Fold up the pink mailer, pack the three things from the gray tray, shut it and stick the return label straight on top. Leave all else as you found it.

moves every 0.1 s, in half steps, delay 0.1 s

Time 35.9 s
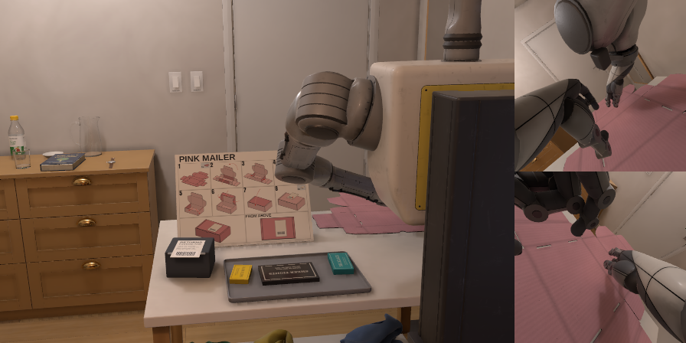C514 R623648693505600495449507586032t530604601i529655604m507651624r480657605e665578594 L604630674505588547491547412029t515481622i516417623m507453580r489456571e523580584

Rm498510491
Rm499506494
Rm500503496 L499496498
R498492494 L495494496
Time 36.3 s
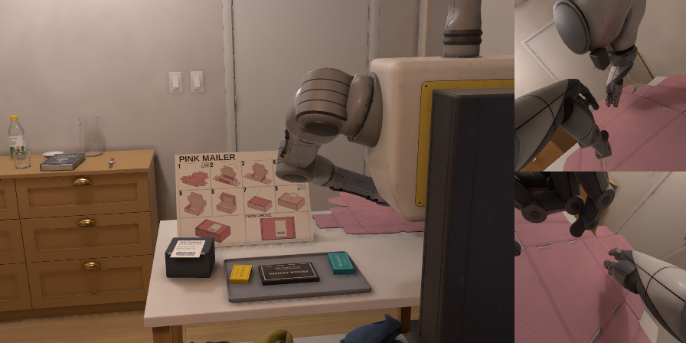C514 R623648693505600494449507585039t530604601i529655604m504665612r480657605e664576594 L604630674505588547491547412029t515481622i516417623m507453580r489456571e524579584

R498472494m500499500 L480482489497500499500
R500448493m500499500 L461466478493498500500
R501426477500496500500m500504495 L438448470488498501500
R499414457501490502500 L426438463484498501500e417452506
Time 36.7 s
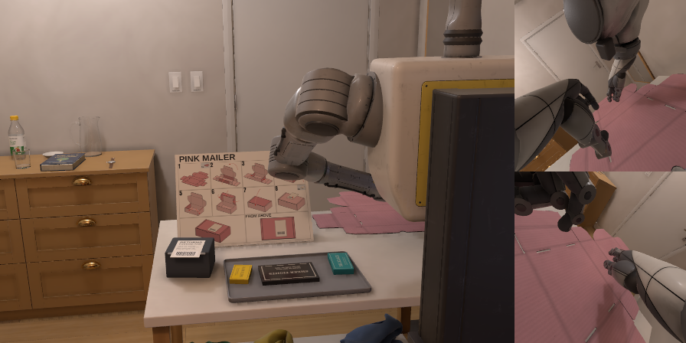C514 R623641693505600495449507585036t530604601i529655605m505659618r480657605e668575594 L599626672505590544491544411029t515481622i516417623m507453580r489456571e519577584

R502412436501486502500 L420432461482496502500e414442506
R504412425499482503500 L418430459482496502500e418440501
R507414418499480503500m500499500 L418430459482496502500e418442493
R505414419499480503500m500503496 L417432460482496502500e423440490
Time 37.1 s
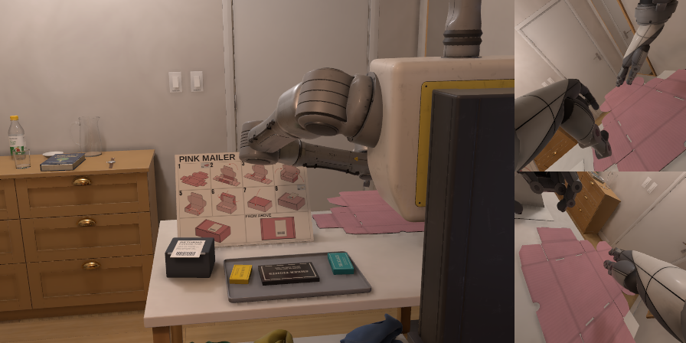C514 R624623680504600497440505580038t530604601i529655605m505662614r480657605e685573589 L583612663504594534493534406030t515481622i516417623m507453580r489456571e500567584

R504416417498480504500 L417432460481496504500e426434488
R504412417498480504500 L417430460479496502500e427432482
R504414417498480504500 L418430459481496501500e432432479
R504414417498480501500 L418432459482496502500
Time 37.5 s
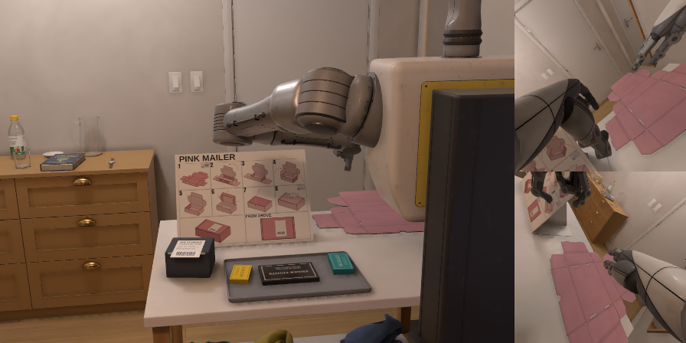C514 R625606664503600499429502570038t530604601i529655605m505662615r480657605e700567583 L566599655502597522495522403030t515481622i516417623m507453580r489456571e484554581

R505414419498480501500 L417432460481498504500
R505414419499480503500 L418430462479496502500
R504414417498480504500 L417430460481496501500
R503414420498480504500 L420432461482496502500e448426460
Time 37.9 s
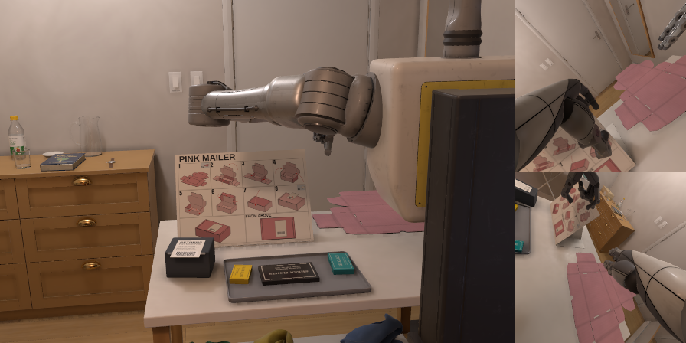C514 R626589647501600501420501560038t530604601i529655605m505662615r480657605e711559578 L550586646501599510498510401030t515481622i516417623m507453580r489456571e470541574

R504426432498484501500 L433442466485498503500
R503444447498488501500 L449454475488498501500
R501470470 L471474486493498500500
R500488490
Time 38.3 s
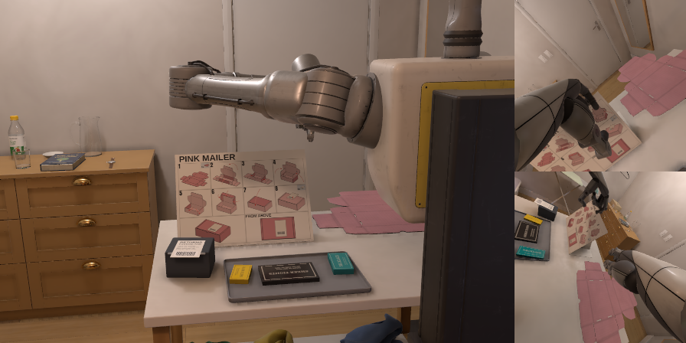C514 R627575635500600502414499551038t530604601i529655605m505662615r480657605e718551574 L537575640501600502499502400030t515481622i516417623m507453580r489456571e461529565

L499498498
R499498498498498501500 L499498498498500501500
hold
hold
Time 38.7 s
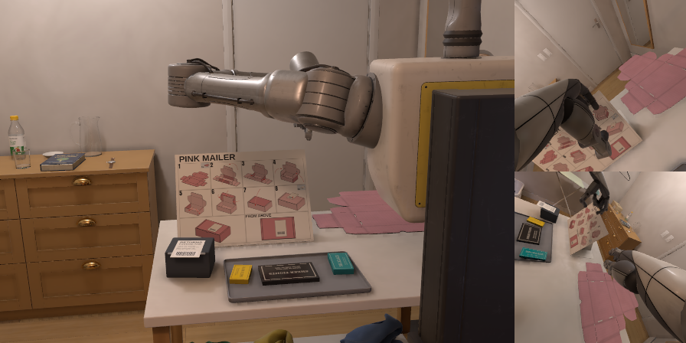C514 R627575634500600500414500550038t530604601i529655605m505662615r480657605e718550574 L536575640500600500499500400030t515481622i516417623m507453580r489456571e460528564

R501498497
hold
B500501500
B498506499
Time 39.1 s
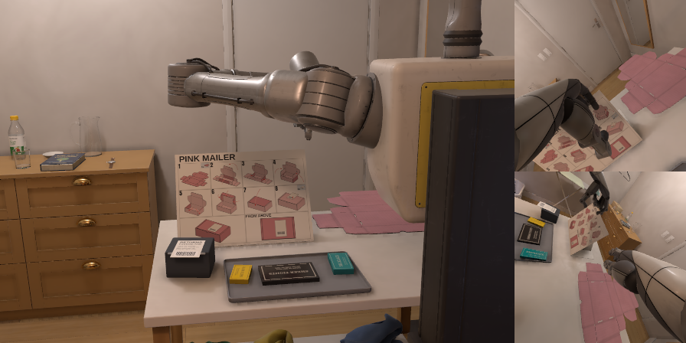C514 R627575634500600500414500550038t530604601i529655605m505662615r480657605e719550574 L536575639500600500499500400030t515481622i516417623m507453580r489456571e460528564

B496512496
B494519494
L494498495 B492526492
B490533490
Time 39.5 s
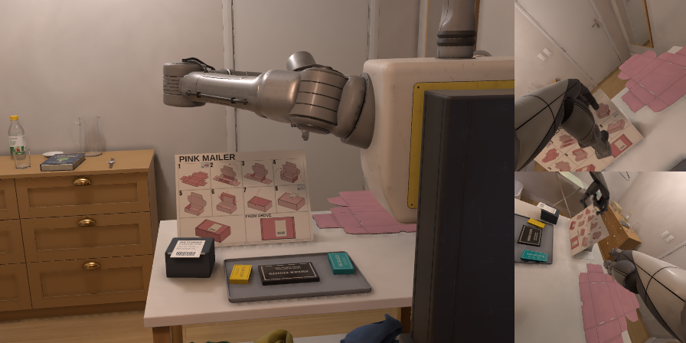C514 R624575632499600500414499551038t530604601i529655605m505662615r480657605e715550571 L533575638500600500498500400030t515481622i516417623m507453580r489456571e457528564

B488539488
B486546486
B484551485
B483555483
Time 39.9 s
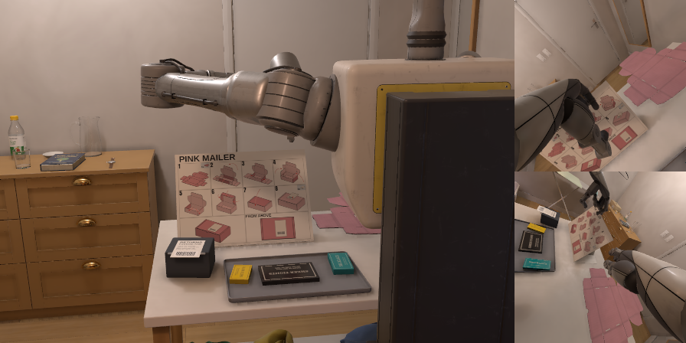C514 R611575623500600500416500555038t530604601i529655605m505662615r480657605e698550558 L520575633500600500494500400030t515481622i516417623m507453580r489456571e440528562

B482560482
B481564481
B480568480
B479570479
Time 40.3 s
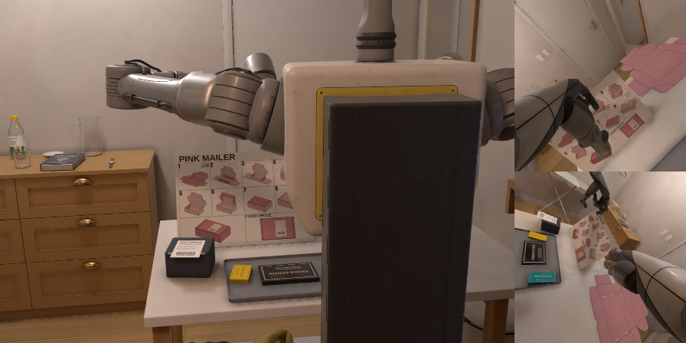C514 R595575613500600500419500559038t530604601i529655605m505662615r480657605e683550546 L506575628500600500489500401030t515481622i516417623m507453580r489456571e425528561

B479572478
B479573478
B478574478
B478573478
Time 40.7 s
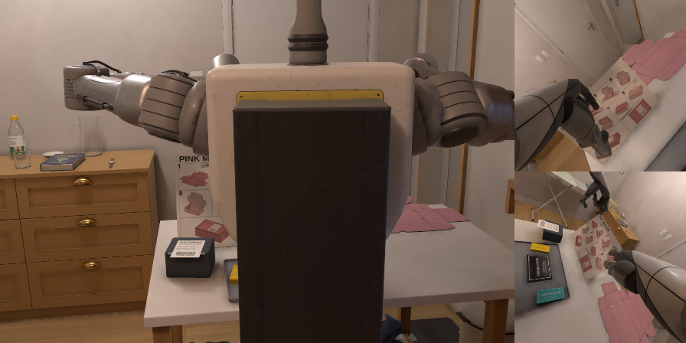C514 R574575602500600500423500564038t530604601i529655605m505662615r480657605e658550530 L486575622500600500483500401030t515481622i516417623m507453580r489456571e401528560

B478572478
B479571478
B480568479
B481565481
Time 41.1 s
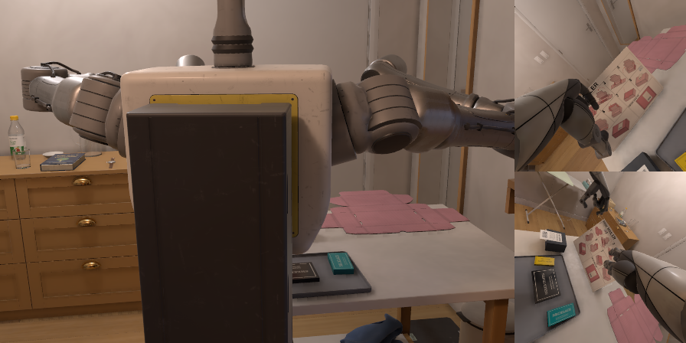C514 R553575592500600500427500569038t530604601i529655605m505662615r480657605e632550514 L465575617500600500477500403030t515481622i516417623m507453580r489456571e377528561

B481562482
B482558483
B484553484
B486547486
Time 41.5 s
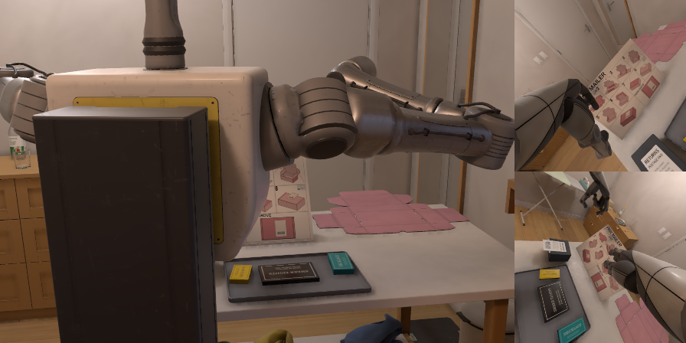C514 R532575584500600500431500573038t530604601i529655605m505662615r480657605e603550501 L446575614500600500471500404030t515481622i516417623m507453580r489456571e352528564

B488541487
B489535489
B491529491
B493522493
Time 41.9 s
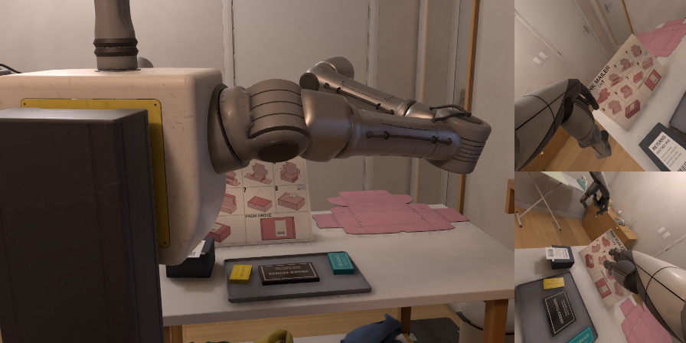C514 R521575580500600500433500575038t530604601i529655605m505662615r480657605e592550496 L437575613500600500469500405030t515481622i516417623m507453580r489456571e343528565

B495515495
B497508498
B499505497
B500507491
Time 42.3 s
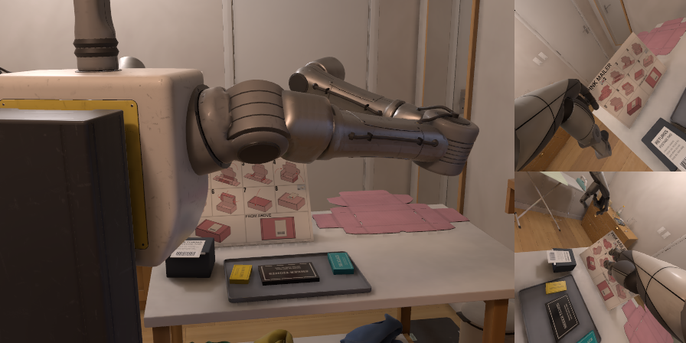C514 R517575579500600500434500575038t530604601i529655605m505662615r480657605e585550493 L433575613500600500468500405030t515481622i516417623m507453580r489456571e337528566

B499514482
B498523472
B498531463
B498538454
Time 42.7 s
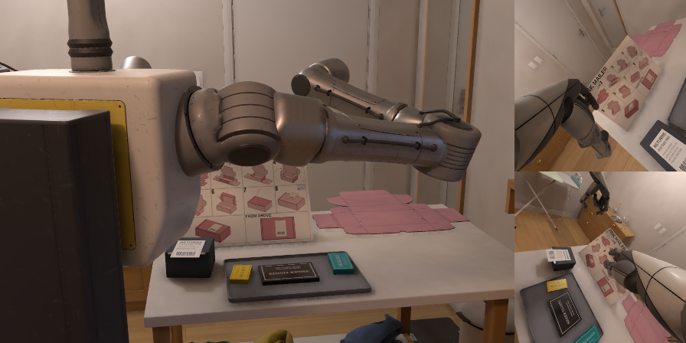C514 R519575574500600500440499580038t530604601i529655605m505662615r480657605e579550483 L438575614500600500460500408030t515481622i516417623m507453580r489456571e338528575

B497544447
B497551439
B498556432
B498561426
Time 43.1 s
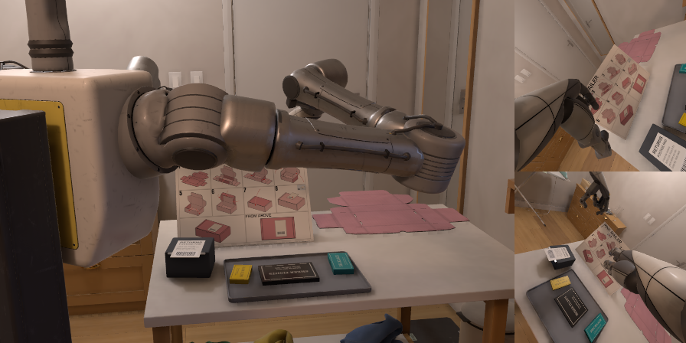C514 R520575562500600500455500589038t530604601i529655605m505662615r480657605e564550463 L446575616500600500445500416030t515481622i516417623m507453580r489456571e341528594

B497564422
B497568418
B498570415
B498571414
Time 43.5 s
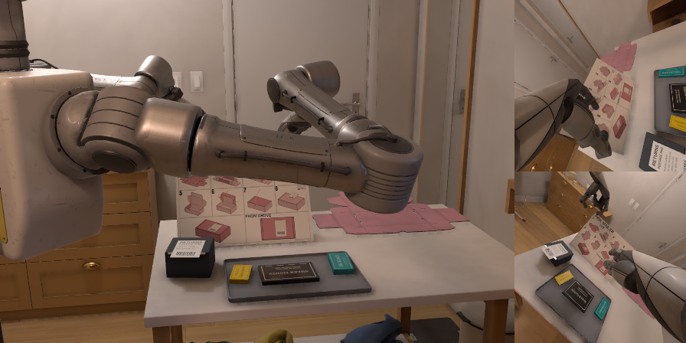C514 R518575549500600501473499596038t530604601i529655605m505662615r480657605e545550445 L456575616500600500430500429030t515481622i516417623m507453580r489456571e348528612

B498571414
B498571415
B498569416
B498567419
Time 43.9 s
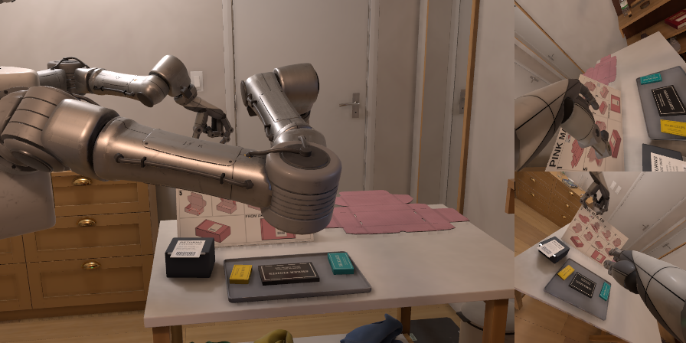C514 R512575534500600500498500600038t530604601i529655605m505662615r480657605e513550426 L469575614500600500415500448030t515481622i516417623m507453580r489456571e363528637

B498564422
B498560428
B498555434
B497549441
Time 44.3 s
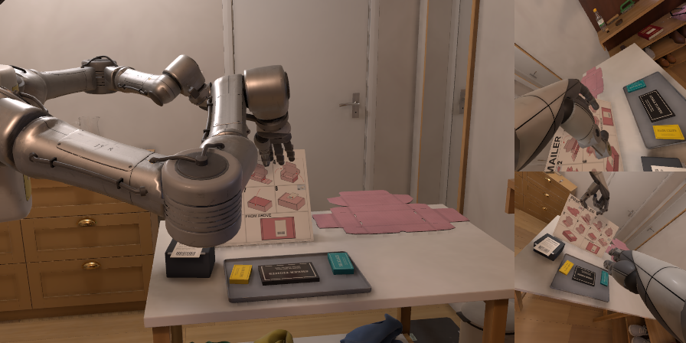C514 R503575521500600500522500598038t530604601i529655605m505662615r480657605e474550415 L480575609500600500405500470030t515481622i516417623m507453580r489456571e386528658

B497543448
B498536456
B498529464
B498521474
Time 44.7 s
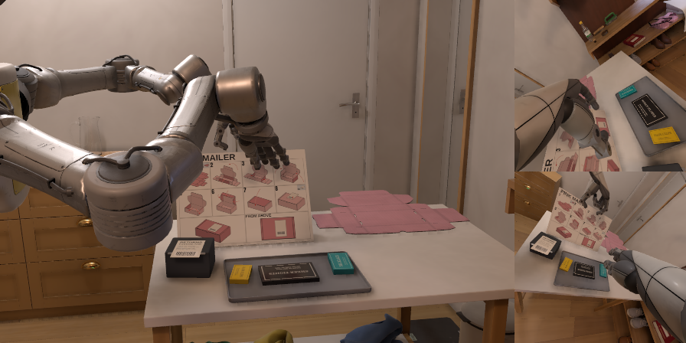C514 R497575514500600500534500594038t530604601i529655605m505662615r480657605e454550414 L486575605500600500401500483030t515481622i516417623m507453580r489456571e399528666

B499514484
B500507493
B500505497
B499508497
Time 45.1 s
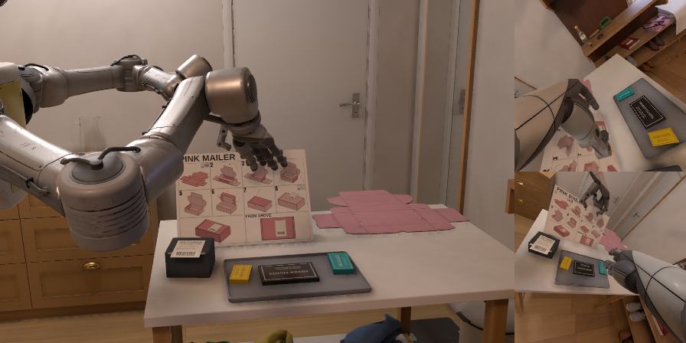C514 R495575513500600500537500593038t530604601i529655605m505662615r480657605e449550414 L487575604500600500401500486030t515481622i516417623m507453580r489456571e402528668

B499515495
B498522493
B498529491
B498536489
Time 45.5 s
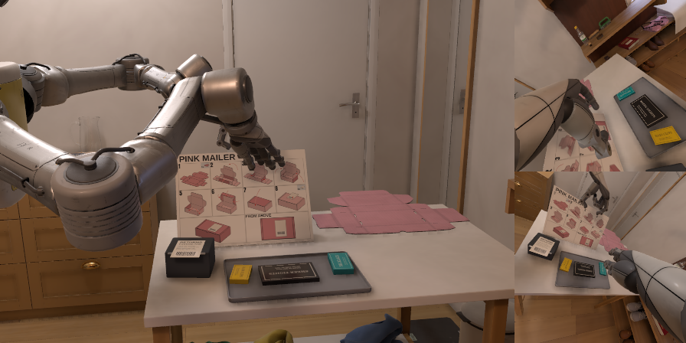C514 R493575516500600501539499592038t530604601i529655605m505662615r480657605e446550418 L486575607500600500401500487030t515481622i516417623m507453580r489456571e402528672

B498541486
B497547484
B497552483
B497557481
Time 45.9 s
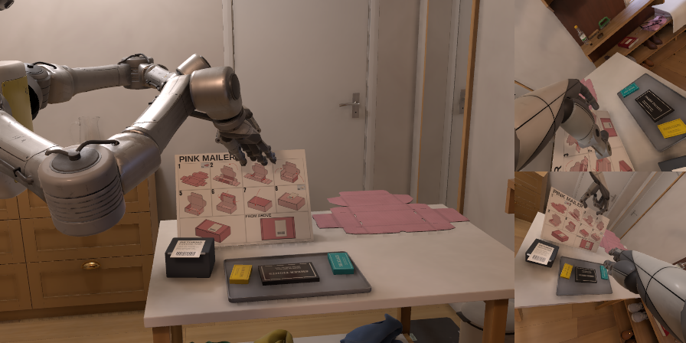C514 R488575528500600500542500591038t530604601i529655605m505662615r480657605e437550430 L485575619500600500400500491030t515481622i516417623m507453580r489456571e403528686

B497562480
B496566478
B496570477
B496572476
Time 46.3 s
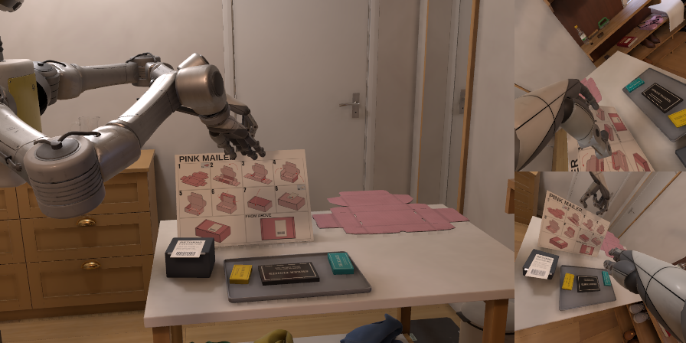C514 R480575544500600500548500588038t530604601i529655605m505662615r480657605e425550448 L483575635500600500400500497030t515481622i516417623m507453580r489456571e405528706

B497574476
B497576475
B496577475
B496577475
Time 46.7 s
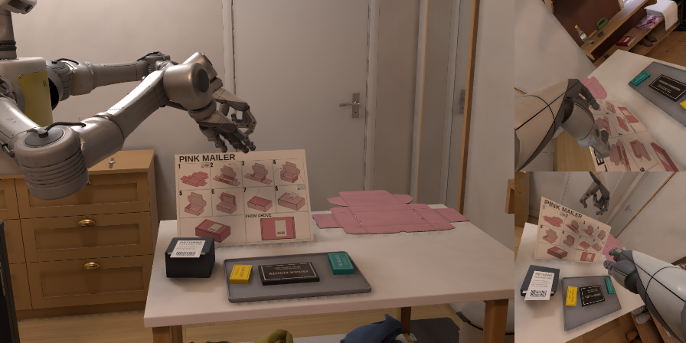C514 R473575566500600500555500584038t530604601i529655605m505662615r480657605e408550478 L482575657500600500400500505030t515481622i516417623m507453580r489456571e411528737

B496577475
B496576475
B496575475
B497573476
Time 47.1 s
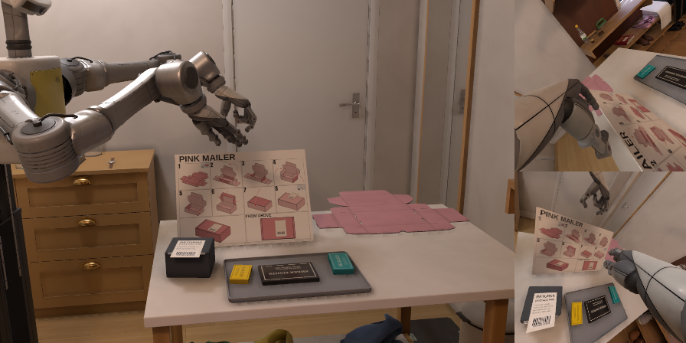C514 R467575587500600500560500580038t530604601i529655605m505662615r480657605e396550504 L483575677500600500401500513030t515481622i516417623m507453580r489456571e418528761

B497570477
B497567478
B497563479
B497559480
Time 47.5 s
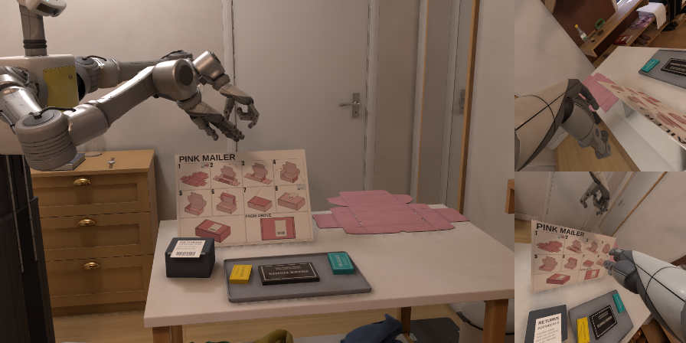C514 R464575604500600500565500576038t530604601i529655605m505662615r480657605e389550522 L485575693500600500402500518030t515481622i516417623m507453580r489456571e424528778

B497554482
B497549484
B497544486
B497538488
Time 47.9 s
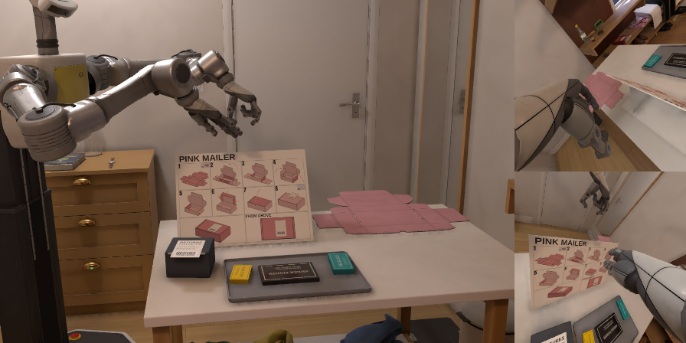C514 R461575619500600500569500573038t530604601i529655605m505662615r480657605e383550541 L487575706500600500403500523030t515481622i516417623m507453580r489456571e431528795

B498531489
B499525491
B499518494
B499512497
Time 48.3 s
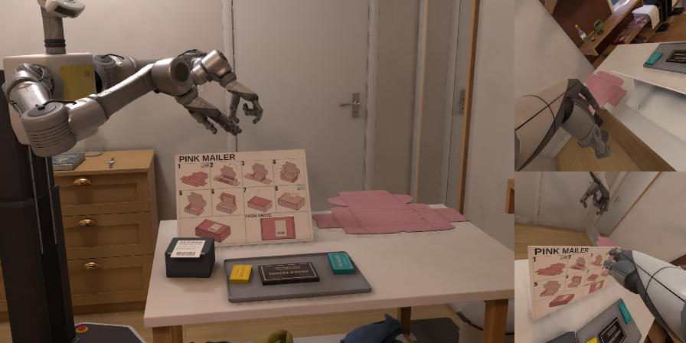C514 R461575628500600500571500571038t530604601i529655605m505662615r480657605e379550554 L489575714500600500403500526030t515481622i516417623m507453580r489456571e436528807

B499506498
B500505495
B499510488
R497498499 B499519479
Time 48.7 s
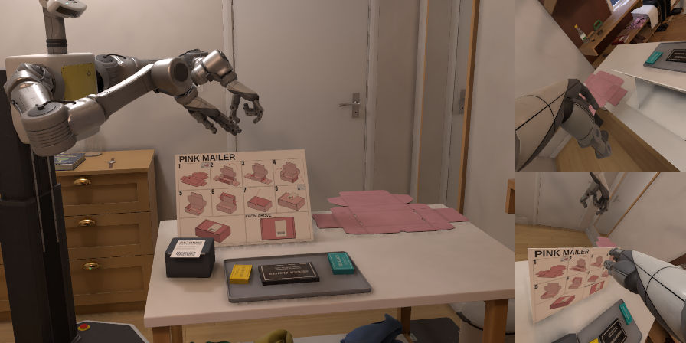C514 R459575628500600500572500569038t530604601i529655605m505662615r480657605e377550557 L489575714500600500404500528030t515481622i516417623m507453580r489456571e438528808

B499527470
B499534462
B498542454
B498549446
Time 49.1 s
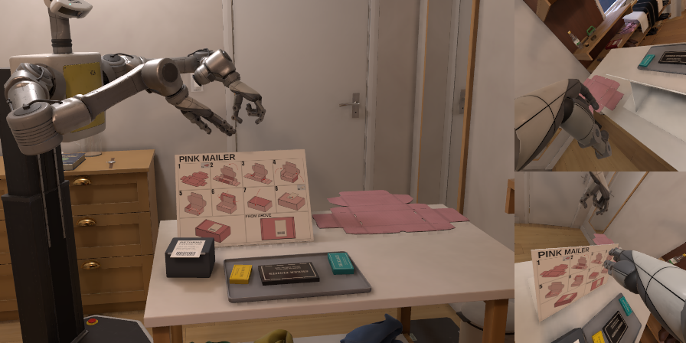C514 R453575628500600500579500562038t530604601i529655605m505662615r480657605e364550565 L492575710500600500407500538030t515481622i516417623m507453580r489456571e450528809

B499555439
B499560433
B499565427
B499569423
